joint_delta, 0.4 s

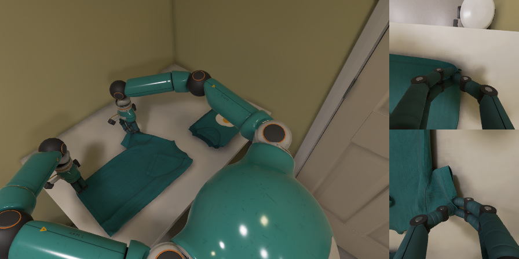R joints 121 40 -90 60 103 -82 45, 642 -97 824, 0 -1 -100, 100 0 0, 0, tips 0 -6 142, 12 6 144, -12 7 144. L joints 127 61 -106 85 -72 70 45, 591 208 812, 1 0 -100, 100 0 1, 0, tips 0 6 143, 12 -8 144, -12 -7 144. Torso joints 359. Base. Camera -24 282 1646, 42 -51 -75, -77 -64 1

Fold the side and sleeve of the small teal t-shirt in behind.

R516521510536504482520500t500516491i500486494m500487494 L513511504515503512506500t500482490i500515493m500514493
